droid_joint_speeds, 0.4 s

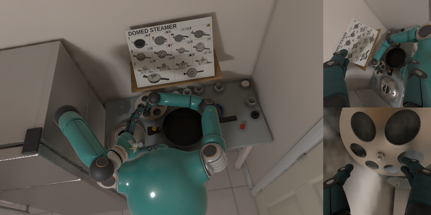R joints 84 29 -62 93 -129 78 106, 559 51 923, 47 21 -85, -81 50 -32, 111, tips 0 -65 145, 12 63 146, -12 64 146. L joints 159 49 -23 118 -68 109 -48, 103 10 1434, 70 -55 -45, -67 -29 -68, 126, tips 0 75 145, 12 -74 147, -12 -74 147. Torso joints 464. Base. Camera -279 -93 2178, 53 5 -85, -11 -99 -12

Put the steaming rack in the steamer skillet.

[0.00, -0.04, 0.03, -0.16, 0.16, -0.01, -0.11, 0.12, 0.000, 0.000, 0.000, 0.000, 0.000, 0.000, 0.000, 0.000, 0.000, -0.01, 0.00, 0.00, 0.00, 0.00, 0.00, 0.00, 0.00, 0.000, 0.000, 0.000, 0.000, 0.000, 0.000, 0.000, 0.000, 0.000, 0.000, 0.000, 0.000, 0.000]
